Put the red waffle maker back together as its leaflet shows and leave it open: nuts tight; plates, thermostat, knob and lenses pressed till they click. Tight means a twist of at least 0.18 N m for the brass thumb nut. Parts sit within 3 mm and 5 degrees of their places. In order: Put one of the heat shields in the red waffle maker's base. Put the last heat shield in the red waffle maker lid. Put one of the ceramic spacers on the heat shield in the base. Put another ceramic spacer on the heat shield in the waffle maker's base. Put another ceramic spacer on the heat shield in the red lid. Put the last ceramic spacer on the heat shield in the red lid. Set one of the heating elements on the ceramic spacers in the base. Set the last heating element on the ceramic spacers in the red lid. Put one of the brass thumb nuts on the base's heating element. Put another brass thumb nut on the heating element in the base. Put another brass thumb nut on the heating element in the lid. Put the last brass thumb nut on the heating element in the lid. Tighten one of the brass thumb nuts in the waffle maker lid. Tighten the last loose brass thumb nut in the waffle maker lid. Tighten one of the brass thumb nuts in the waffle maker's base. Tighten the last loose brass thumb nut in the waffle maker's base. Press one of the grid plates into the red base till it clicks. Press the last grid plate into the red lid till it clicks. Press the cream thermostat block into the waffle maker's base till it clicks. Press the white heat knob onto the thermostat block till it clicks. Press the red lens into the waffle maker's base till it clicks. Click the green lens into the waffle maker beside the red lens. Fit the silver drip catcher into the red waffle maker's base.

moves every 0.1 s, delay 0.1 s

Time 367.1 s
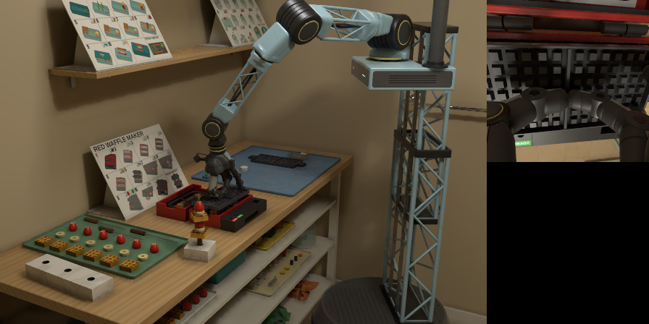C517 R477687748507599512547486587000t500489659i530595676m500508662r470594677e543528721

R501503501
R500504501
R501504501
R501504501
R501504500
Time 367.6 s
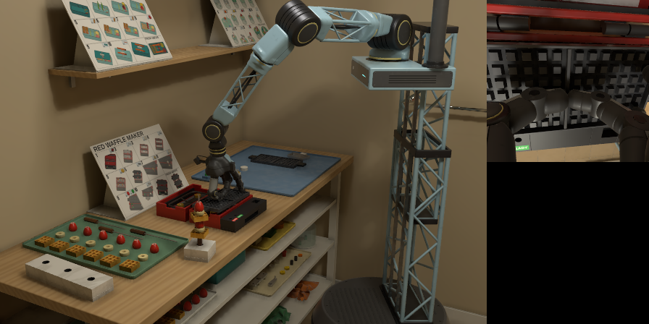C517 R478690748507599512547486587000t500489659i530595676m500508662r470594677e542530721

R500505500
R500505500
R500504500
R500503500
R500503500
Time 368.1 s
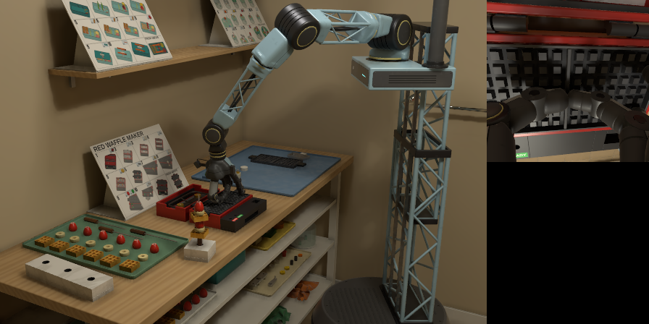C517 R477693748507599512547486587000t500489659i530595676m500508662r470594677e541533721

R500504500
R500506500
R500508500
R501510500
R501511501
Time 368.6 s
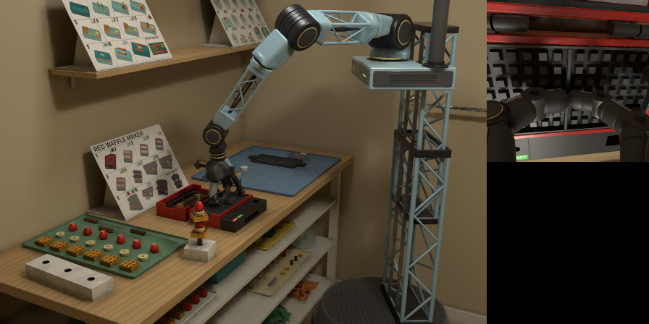C517 R477693748506599512547486587000t500489658i530595676m500509661r470595677e541534721

R501511501
Rm500468475
R500499501
hold
hold
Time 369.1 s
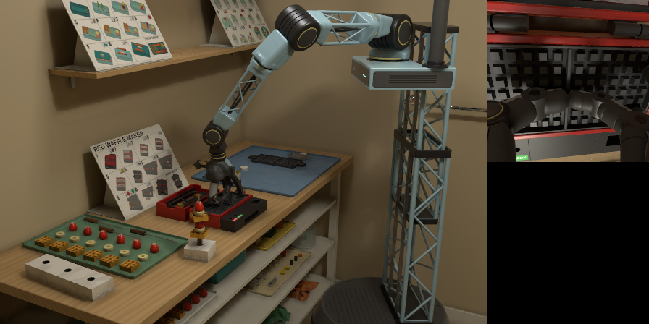C517 R477693748507599513547486587000t500489658i530595676m500509662r470595677e541534721

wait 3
R500501501t500510494m500482489
Rt500500499m500499500
R500500501t500499500m500501500
R500499501t500499500
R501497501t500499500m500502500
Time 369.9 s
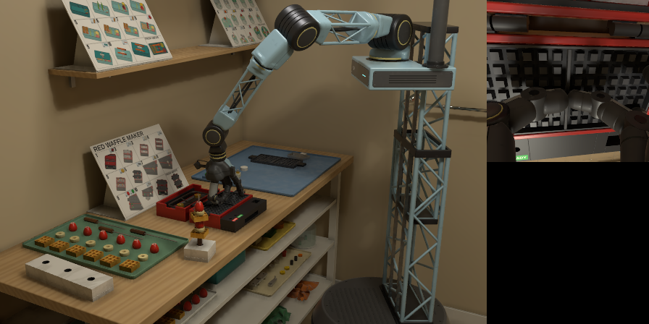C517 R477693748507599512547486587000t500488658i530595676m500509662r470595677e541534722

R501495501t500498500
R502488505500499500500t500495500i500505497m500505500r500506497
R504482511500497500500t500492500i500516491m500507499r500517491
R510483528500492500500t500492500i500520488m500508499r500517490
R517490546500488500500t500495500i500519488m500505499r500516489
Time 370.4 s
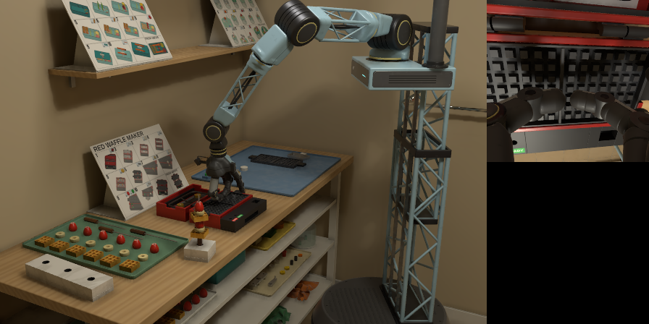C517 R479688751506599513544486589009t500482658i530605671m500515661r470606671e540526724

R520496559500485500500i500515490r500513490
R522499562500484499500r500512491
R522501560500484499500i500505496r500508494
R522501558500485499500i500502498r500504497
R520501555500486500500
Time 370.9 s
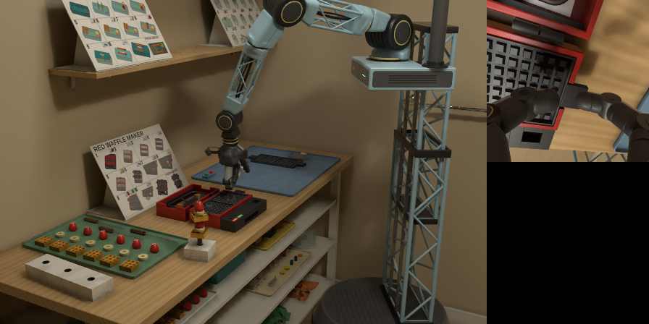C517 R489687780502599514519486597017t500479658i530623658m500519661r470624658e527513748

R519500551500487500500i500501499e480486555
R519501549500487500500i500501499e482489557
R518501547500487499500r500501499e484489562
R518501549500488499500
R518501550500488500500
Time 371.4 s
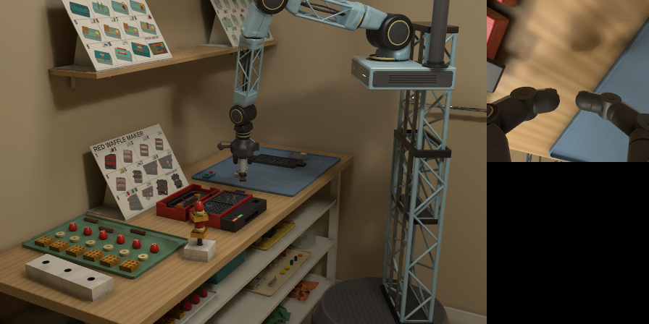C517 R498687806499599514494486599017t500479658i530624657m500519661r470624658e518507779

R518501550500487500500
R519501550500487500500r500502498
R519501552500487500500
R520501554499486500500
R521501556499485499500
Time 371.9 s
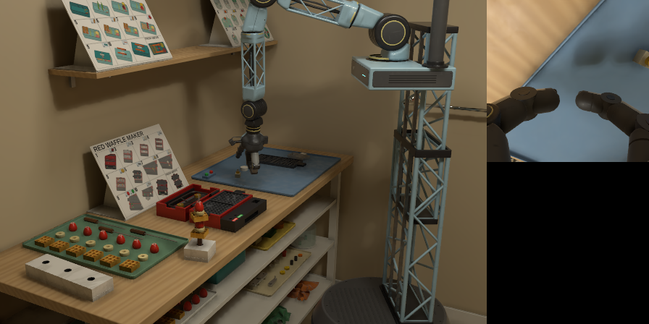C517 R508688832496599514471485595017t500479658i530624657m500519661r470623659e517505816

R521501558500485500500
R522501560500484500500e516501567
R523501562500484500500e521501568
R523501563499484500500e525500567
R523502563499484500500e530501568
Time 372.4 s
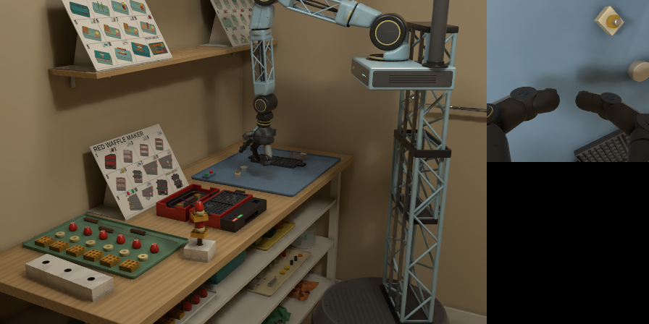C517 R519689862493599512446486583017t500479658i530624657m500519661r470623659e526505850

R523501562500484500500
R523501562500484500500
R522501562500484501500
R522501561500484501500
R522503558500485500500
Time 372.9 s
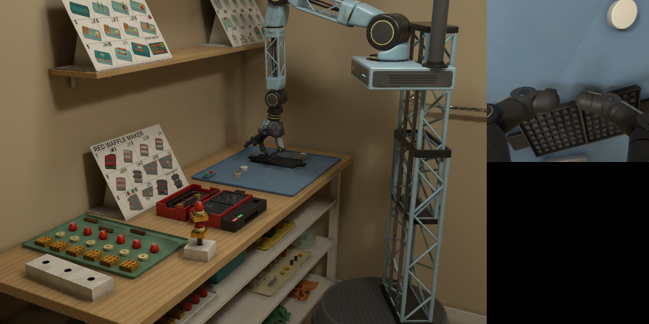C517 R530689894489599509424486563017t500479658i530624657m500519661r470623659e545506881

R520504554500486500500
R515509541499489500500
R509514525500494500500
R503514510500497501500
hold
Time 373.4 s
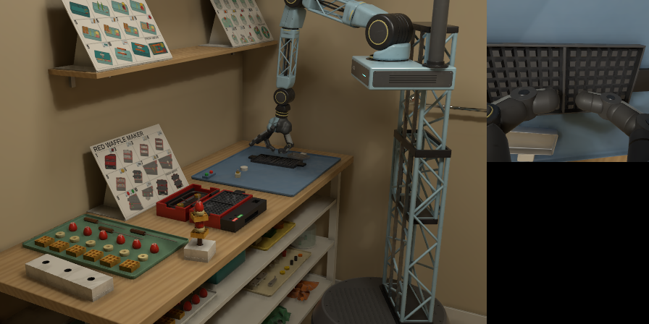C517 R538694915488599506413487547017t500479658i530624657m500519661r470623659e560512898

hold
hold
hold
hold
hold
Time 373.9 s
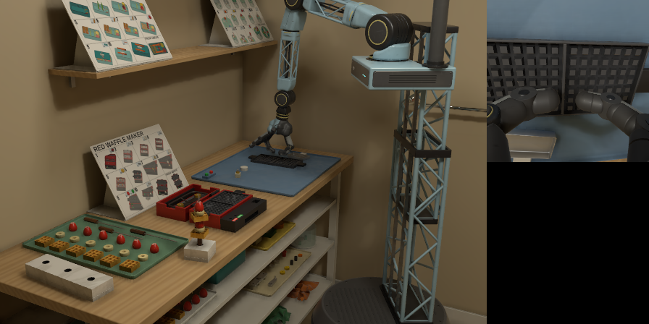C517 R538695915487599507413486547017t500479658i530624657m500519661r470623659e560513898

R501500499
R500500499
hold
hold
R500501500
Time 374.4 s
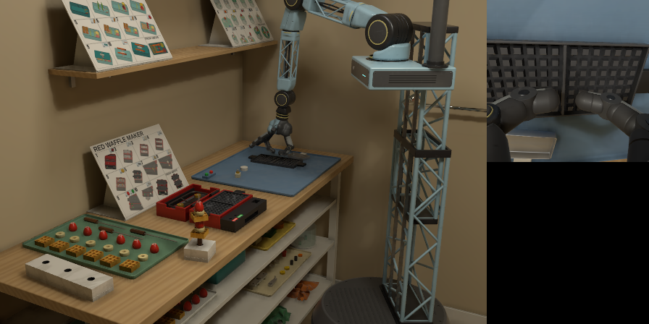C517 R538695915487599507413486547017t500479658i530624657m500519661r470623659e560513898

R500508500
R500515500
R500518500
R499515501500499500500
R500509500
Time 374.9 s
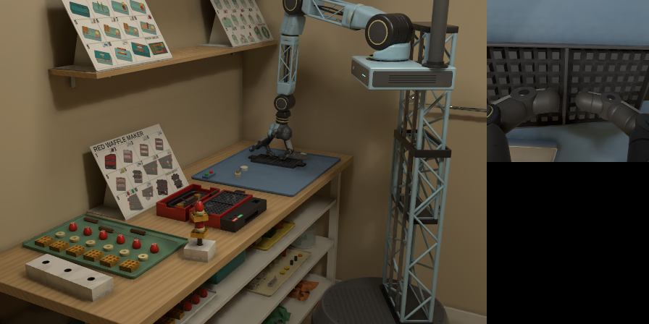C517 R537701915488599506413486547017t500479658i530624657m500519661r470623659e559519899

R500503500
hold
R500500500
Rt500502499m500497499r500502498
R500501500t500505499m500494499
R500502500
R500503500t500504500m500495500
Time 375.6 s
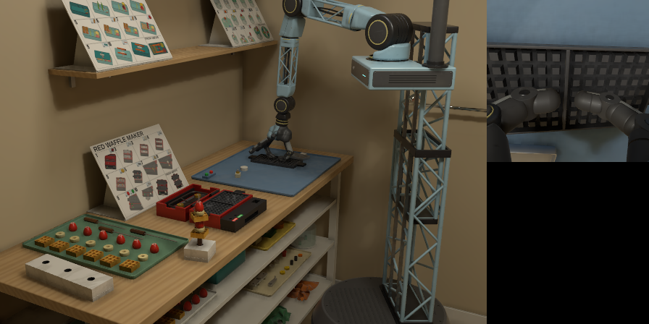C517 R537702915487599506412486546011t500481658i530624657m500515660r470622659e559520899

R500503500t500503500m500495500
Rt500503500m500495500
Rt500503501m500495500
Rt500503501
Rt500504501m500501500
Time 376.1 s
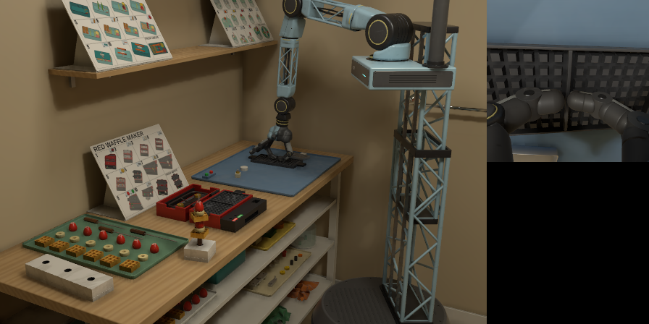C517 R538703915488599506412486546001t500485657i530624657m500509660r470622659e559521899

Rt500504501m500501500
Rt500504501
Rt500504501
Rt500505497i500497503m500489493r500501499
Rt500511492i500493506m500478485r500498502
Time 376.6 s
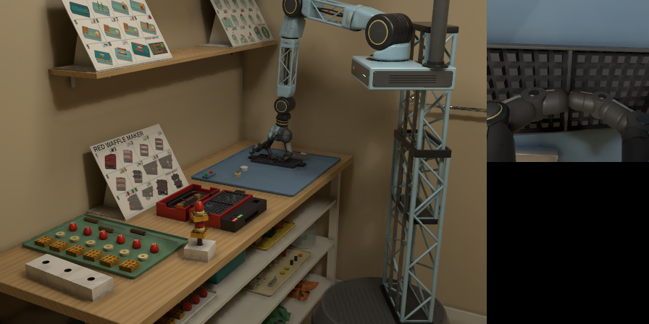C517 R538703915488599506412486546000t500489657i530624657m500510661r470622660e559521899

Rt500516488i500493506m500470477r500494505
Ri500492506r500492506
R499500500t500517488i500492506r500492506
R499499500i500492506m500470477r500494504
R499496500i500492505r500498501
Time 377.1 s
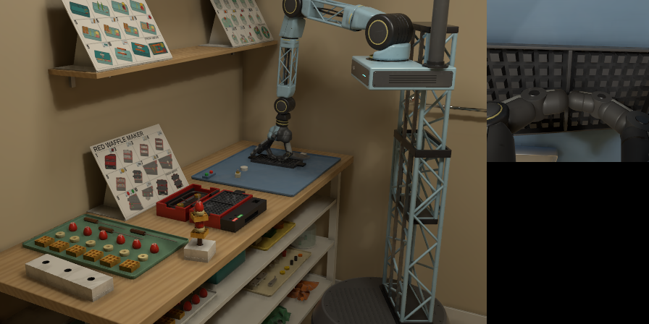C517 R538703915488599506412486546000t500489657i530613666m500509661r470609669e559520899

R499491500i500492505
R499482500t500519487i500492505m500469476r500503498
R498473497500499500500i500492505
R491464485500495500500
R481462469500491499500
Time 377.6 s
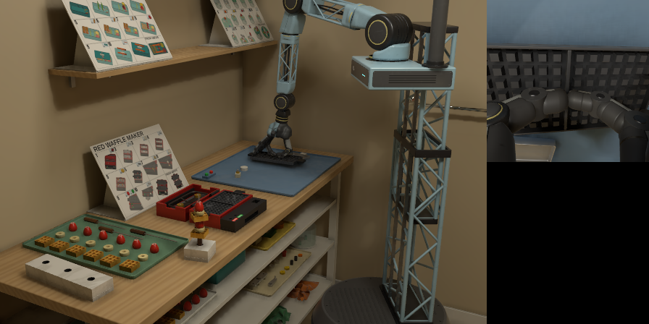C517 R537695915487599506412486545000t500489658i530601674m500508662r470605672e559511897

R471469454500487499500t500520485i500499500m500468473r500503498
R466480445500484500500
R465490442500483500500
R465494443500483500500i500497501
R464496442500483500500
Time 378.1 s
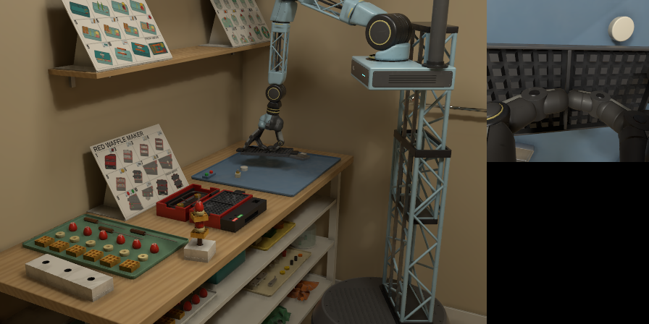C517 R522684890486599503403486522000t500489659i530599675m500508662r470605672e544502877

R464496442500482500500
R464497442500482500500i500498501
R465497442499483500500
R465497441499483500500
R464497442500483500500
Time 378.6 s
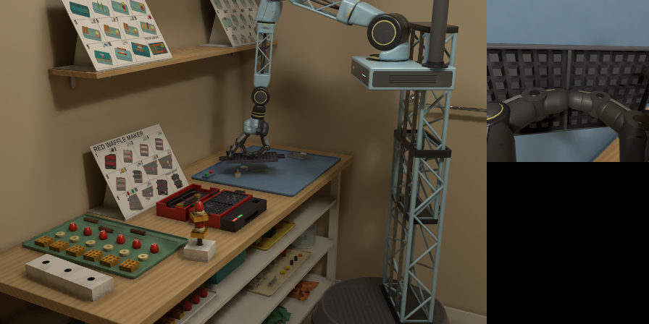C517 R503683860486599499401486491000t500489659i530595676m500508662r470605672e530501856

R464497442500483500500
R464497441500483500500
R464496442500483500500
R465496442500483500500
R464497442500483501500
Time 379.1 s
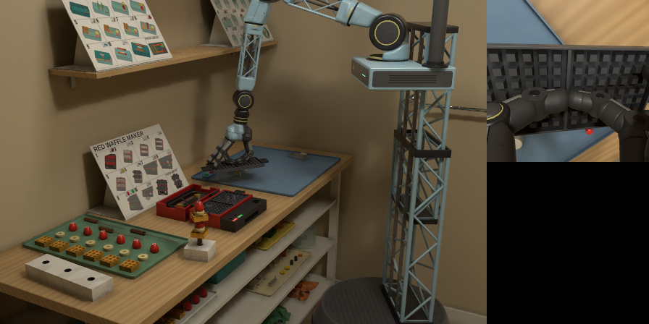C517 R485682830488599495409487462000t500489659i530595676m500508662r470605672e522503836

R464497443500483501500
R464497442499482501500
R465497442499483500500
R465497442500483500500
R464496442500483501500e492518483
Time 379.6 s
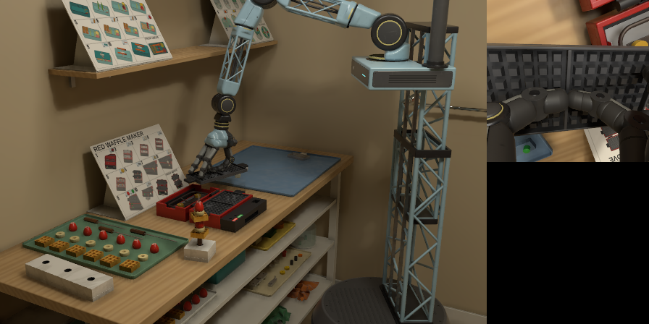C517 R466682801490599491425486436000t500489659i530595676m500508662r470605672e517509824

R464497442499483501500e492523487
R464497444499483501500
R467500447499484501500
R471505451500486501500
R481512467500491501500
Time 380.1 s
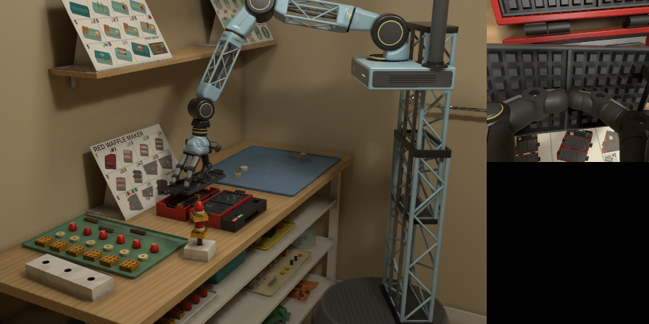C517 R448682772493599488447486416000t500489659i530595676m500508662r470606672e513523815

R490515484499495501500
R497510497
hold
hold
hold
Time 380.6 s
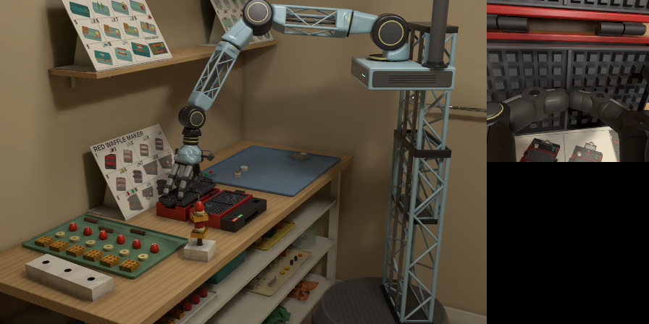C517 R444687765493599487453485413000t500489659i530595676m500508662r470606672e512530813

hold
hold
R501498501
R501498501501500500500
hold
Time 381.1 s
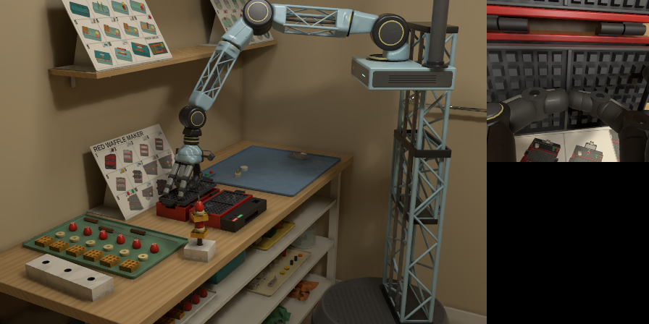C517 R445687766493599488453486413000t500489659i530595676m500508662r470606672e512530812

hold
hold
R500500501
R501503501
R501504501500499499500
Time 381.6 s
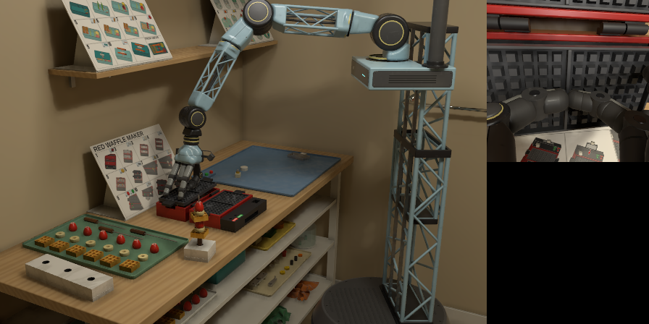C517 R445688766493599488453486413000t500489659i530595676m500508662r470606672e512530812

R501504501
R501504502
R501505501
R500504500
R500503500
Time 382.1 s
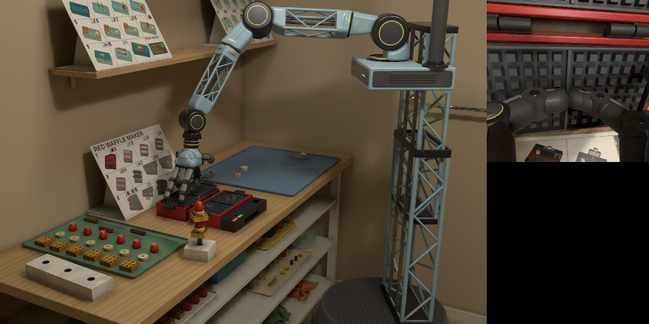C517 R445691766494599488453486413000t500489659i530595676m500508662r470606672e511534812

R501503501
R501504501
R501505500
R500504501t500520486m500467472
R501506501
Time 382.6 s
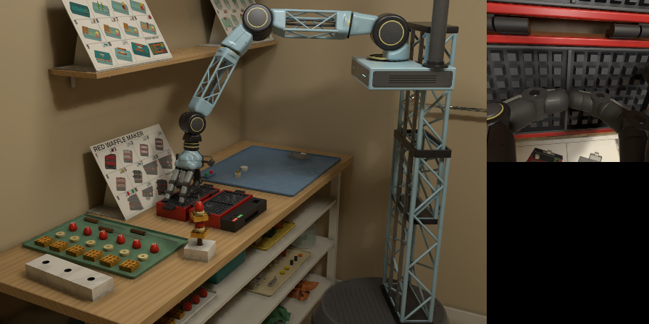C517 R445693766494599488453486413000t500489659i530595676m500508662r470606672e511535812

R501508501
R501510501500500500500
R501512500
R501513500t500520486m500467474
hold
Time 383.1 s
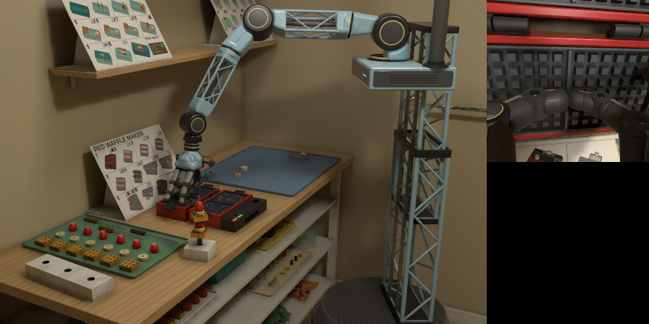C517 R445693766493599488453486413000t500489658i530595676m500509662r470606672e511536812

R499500500
R500500500
hold
hold
hold
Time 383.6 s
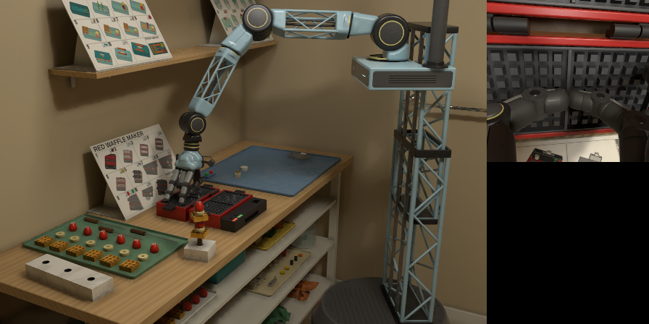C517 R445693766494599488453486413000t500489659i530595676m500508662r470606672e511535812

hold
R500501501
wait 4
R500502501t500513491m500477484r500502499
R500501501t500503498m500494497r500501500
Rt500499500m500500501
R500500501m500501500
R501498501t500497500i500511494m500503499r500507495
R501495501t500497500i500513493m500504499r500509494
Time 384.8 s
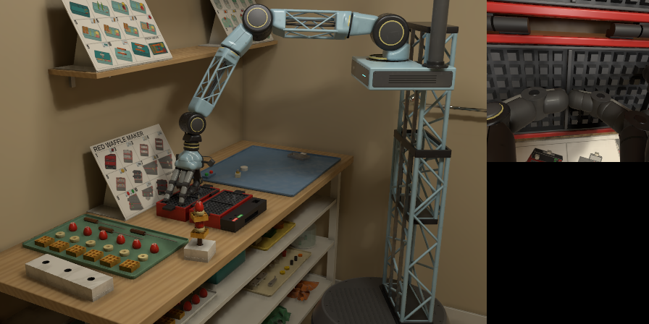C517 R445693766494599488453486413000t500488659i530595676m500509663r470606672e511535812

R502488504500503500500t500494499i500518489m500505498r500511492
R505482511500508500500t500492499i500517489m500507498r500506495
R513483526501520499500t500489500i500514490m500509499r500507494
R522490542502530498500t500488501i500510492m500511500r500509492
R526497552502537498500t500491500
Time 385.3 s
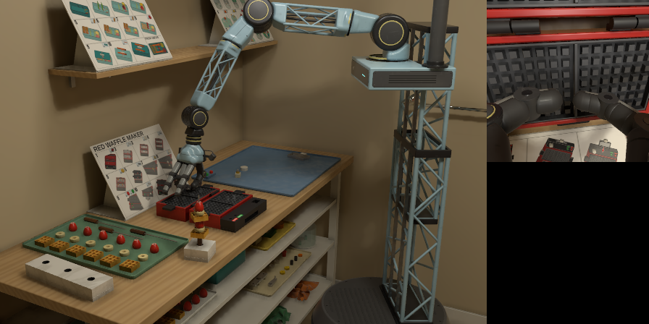C517 R448687774492599490437487423017t500478658i530620661m500519660r470617663e513523812

R527500555502540498500t500496500i500503497m500505500r500505496
R528501556501541498500
R528501556501540497500i500501499r500501499
R528501557501540497500
R527501557501540497500
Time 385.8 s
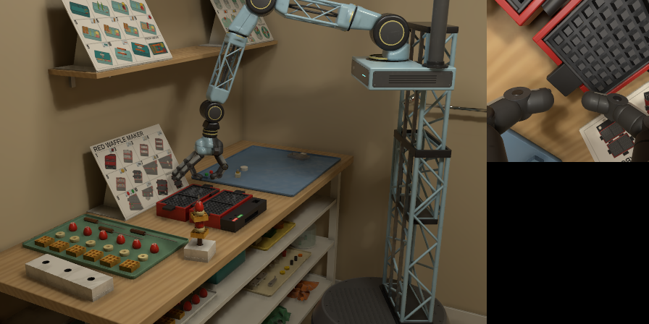C517 R463687802491600497402491483030t500472658i530624657m500525660r470624657e515512813

R527502556501541497500
R528502556500540497500
R528501557500540497500
R527501558499540497500
R527501557499540497500
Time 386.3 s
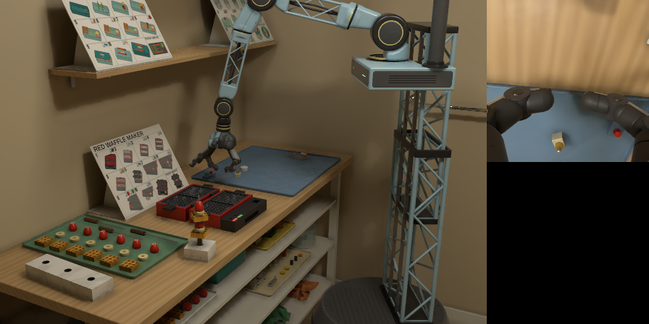C517 R477687831496600502415495553030t500472658i530624657m500526660r470625657e517510825

R527502556499540498500
R526504553499538499500
R524507547498534499500
R517511533499523499500
R509515518499512499500
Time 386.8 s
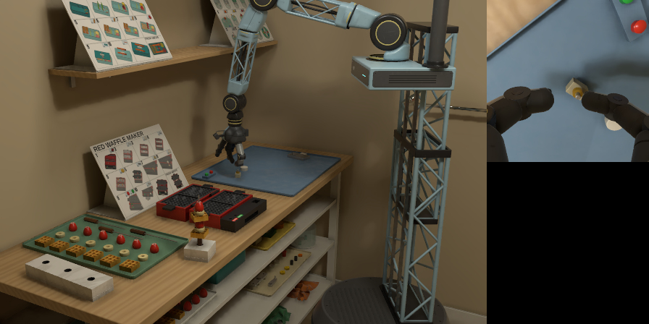C517 R490690858500600500466500594030t500472658i530624657m500526660r470625657e521512843

R503511505500504500500
R501505501
hold
hold
hold
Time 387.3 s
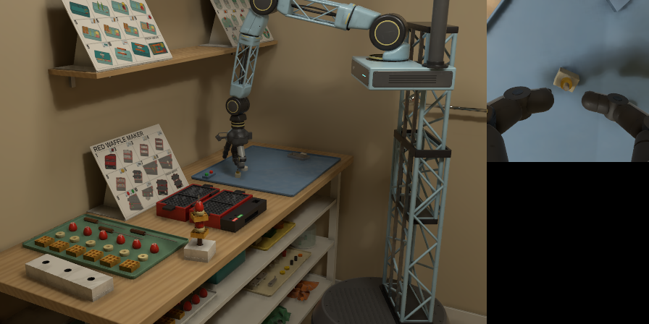C517 R491693860500600500472500596030t500472658i530624657m500526660r470625657e521514844

hold
hold
R499500499
hold
hold
hold
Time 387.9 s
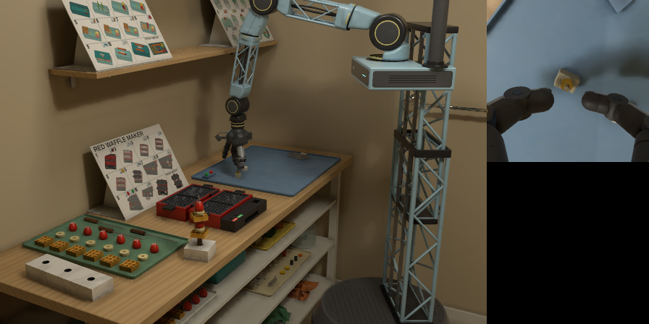C517 R491693860500600500472500596030t500472658i530624657m500526660r470625657e521514844

R500507500t500502500m500498500
R500514500t500506500m500495500
R500517500m500495500
R500515500m500495500
R500509500t500503500m500495500
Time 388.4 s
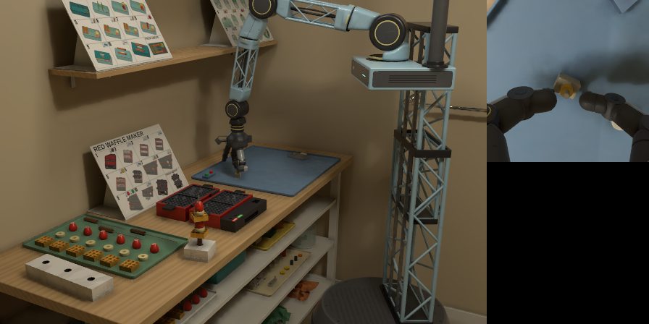C517 R491699860500600500472500596021t500477658i530624657m500521660r470625657e520520844

Rt500503500m500495500
R500500500t500503499m500495499
Rt500504499m500495499
Rt500504499m500495500
Rt500501500m500499500
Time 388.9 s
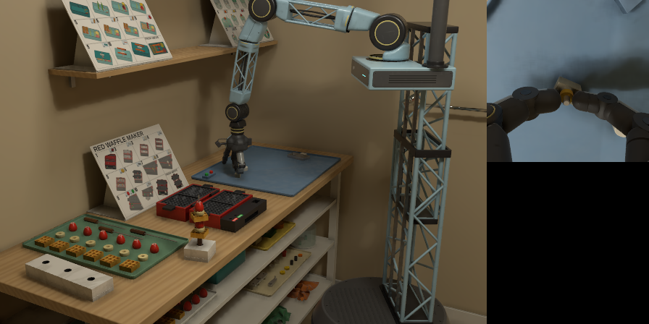C517 R491700860500600500472500596010t500481659i530624657m500514660r470625657e520521844

Rt500502498i500498502m500496497r500498502
Ri500495504r500495504
Rt500503498i500494505m500494498r500494505
Ri500494505r500494505
Rt500503499i500495504m500494498r500495504
R500499500t500504498i500495504m500494497r500495504
R500495500t500505498i500495503m500493497r500495504
